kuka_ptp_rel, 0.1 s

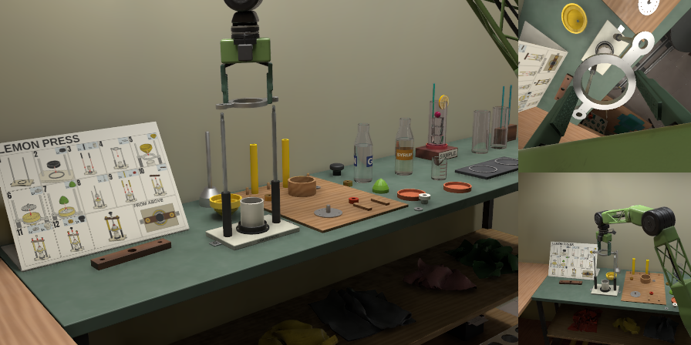R joints 3 30 77 0 73 84, 895 -44 331, 0 0 -100, -100 -5 0, 90. Torso joints 560. Base. Camera 760 1393 536, 8 -96 -25, -100 -7 -3

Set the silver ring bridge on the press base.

PTP_REL {A1 -0.03, A2 0.10, A3 0.27, A4 0.00, A5 -0.36, A6 0.03}
GRIP(82.4)
